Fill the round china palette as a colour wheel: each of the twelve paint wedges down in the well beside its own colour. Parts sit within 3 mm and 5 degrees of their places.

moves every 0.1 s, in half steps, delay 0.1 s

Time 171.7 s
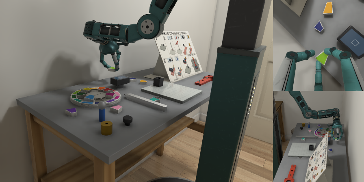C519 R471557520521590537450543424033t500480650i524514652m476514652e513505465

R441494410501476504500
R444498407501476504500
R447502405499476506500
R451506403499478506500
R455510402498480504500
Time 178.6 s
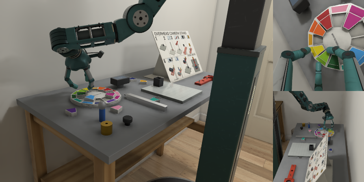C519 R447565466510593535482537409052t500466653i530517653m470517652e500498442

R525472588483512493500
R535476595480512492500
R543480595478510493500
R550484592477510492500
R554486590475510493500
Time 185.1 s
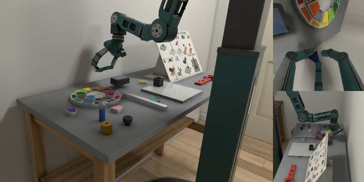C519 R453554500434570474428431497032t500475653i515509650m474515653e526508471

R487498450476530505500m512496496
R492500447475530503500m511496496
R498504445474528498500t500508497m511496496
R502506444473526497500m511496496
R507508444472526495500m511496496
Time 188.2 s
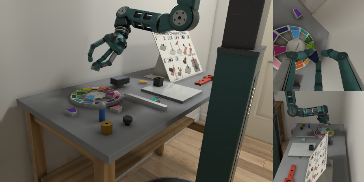C519 R457543466430568477438460568031t500475653i515509650m474515653e542496455

R510538456497500482500m512497496
R513558435495500472500m512497496
R516566425494500467500m512497496
R517562427495500469500m512497496
R513550439496500473500m512497496
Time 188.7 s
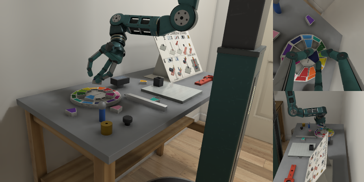C519 R461556452445580475432475569031t500475653i515509650m474515653e542496455

R509538454498500480500m512497496
R508524473498500487500m512497496
R505512487m512497496
Rm512497496
Rm512497496
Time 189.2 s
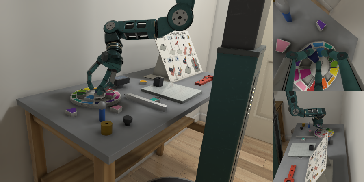C519 R463564443456586474430485570031t500475653i515509650m474515653e539496455

Rm512497496
R500504500500498500500m512497496
R502516499502494499500m512497496
R502524499503492500500m512497496
R502522499503494500500m512497496
R501514502m512497496
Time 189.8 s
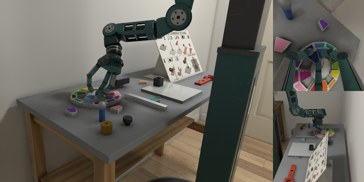C519 R464567443457586473427485567031t500475653i515509650m474515653e537496455

R498506504m512497496
R498506504507500503500m512497496
R502508499519500506500m512497496
R503508493522500507500m512497496
R500504497513500505500m512497497
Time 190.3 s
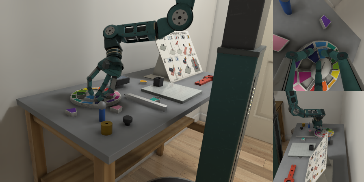C519 R464569443455587480427477565031t500474653i515509650m475515653e538496455

Rm512497497
Rm512497496
Rt499507498m512497496
R500502500m512497496
Rm512497496
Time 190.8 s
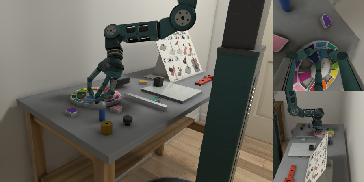C519 R463569443454587483428474564031t500475653i515509650m474515653e540496454

Rt500504499m507498498
R500500500t500501500m501500500
R500498500t500499500i501500500m499500500
R500498500t500498500i502501500m499501500
R500492500t500497499i503502500m499501499
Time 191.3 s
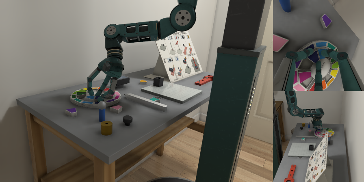C519 R463569443454587483428474564034t500474653i515509650m473516653e540496454

R500482500i503502500m498501499
R504476495500504500500t500492499i510506501m494503499
R509476489501512502500t500494500i511506502m496502500
R522482475504522502500i510506502m499501500
R538488456504530502500m502499500
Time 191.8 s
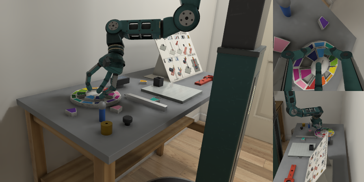C519 R465565442452587487432473568050t500466652i525514651m468518652e543496454

R548492447502536503500i503502501
R550494450501536504500
R546498458502536506500
R539502465502536506500
R534502471499538506500
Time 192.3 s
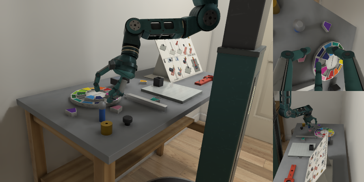C519 R476563430448585505457469585052t500466653i529517652m470517652e560495456

R529502479499538506500
R524500485499536506500
R519500489497536507500
R514500495497536507500
R512500499497538507500
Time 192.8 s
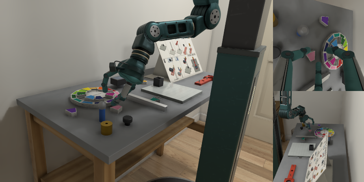C519 R482563426448582522488468594052t500466653i529517652m470517652e564493465

R507500503497536507500
R504502502497532507500
R501502502499526506500
R501504502498520504500
R501506502498514501500
